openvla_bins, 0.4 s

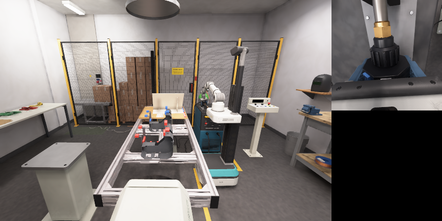R 685 -106 2453, 18 94 31, -98 17 7, 78. Base. Camera 638, 0 -96 -30

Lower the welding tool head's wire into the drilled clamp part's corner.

130 115 122 134 145 82 157 128 128 128
